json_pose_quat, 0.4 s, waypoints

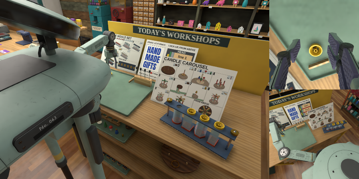R 787 268 98, -1 -1 -100, -87 49 1, 54. Base. Camera -120 -442 652, 72 40 -56, 48 -88 -2
{"arm": {"position": [0.787, 0.268, 0.098], "rotation": [0.008, 0.505, -0.863, 0.000], "gripper": 0.054}, "base": [0.000, 0.000, 0.000]}

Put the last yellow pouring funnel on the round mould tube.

{"arm": {"position": [0.808, 0.314, 0.071], "rotation": [0.002, 0.505, -0.863, -0.002]}}
